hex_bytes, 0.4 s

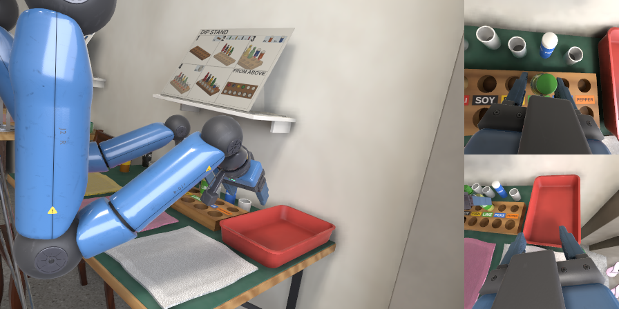R 72 225 737, 35 64 68, 89 0 -46, 70. L -33 302 1036, 48 79 38, 63 -1 -77, 56. Base. Camera 384, 3 19 98, 99 -15 0

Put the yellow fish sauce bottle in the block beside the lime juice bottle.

80080080080080080041B7E97944B88198097DE600800800800
